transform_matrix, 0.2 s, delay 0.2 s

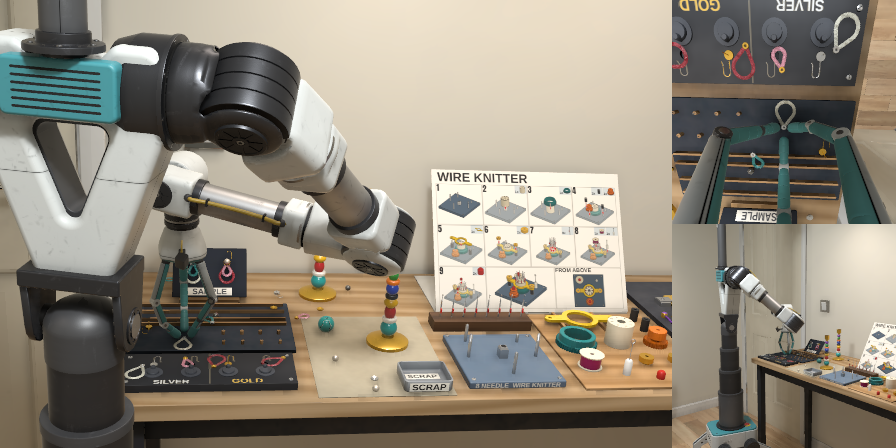R 396 -17 24, 1 -2 -100, 24 97 -2, 15, tips 0 -14 199, 12 7 199, -12 7 199. Base. Camera -911 -409 720, 94 9 -33, 12 -99 7
matrix: -0.971 0.237 0.014 0.396 0.237 0.971 -0.022 -0.017 -0.018 -0.018 -1.000 0.024; gripper: 0.015; thumb: 0.000 -0.014 0.199; index: 0.012 0.007 0.199; middle: -0.012 0.007 0.199
base: 0.000 0.000 0.000

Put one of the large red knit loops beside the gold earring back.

matrix: -0.971 0.237 0.014 0.397 0.237 0.971 -0.022 -0.017 -0.019 -0.018 -1.000 0.048; thumb: 0.000 -0.013 0.199; index: 0.012 0.006 0.199
